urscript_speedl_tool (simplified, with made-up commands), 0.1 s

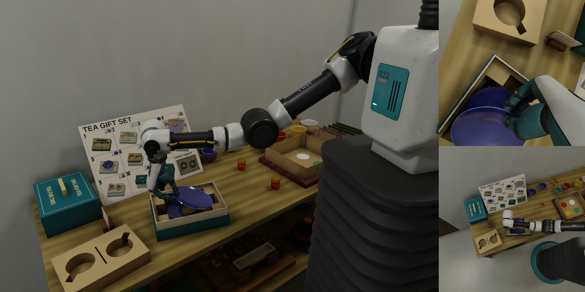R -163 569 826, 60 78 18, -75 62 -23, 0, tips 15 39 123, 24 52 124, 5 52 125, -10 43 56, -22 42 51. Base. Camera 673, -1 43 90, 100 3 0

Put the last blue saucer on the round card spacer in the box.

speedl(in_tool([0.004, 0.077, 0.061, -0.33, -0.01, 0.01]), a=5)
rq_move(255)
set_thumb([0.000, 0.000, 0.000])
set_index([0.000, 0.000, 0.000])
set_middle([0.000, 0.000, 0.000])
set_ring([0.000, 0.000, 0.000])
set_little([0.000, 0.000, 0.000])
set_base([0.000, 0.000, 0.00])
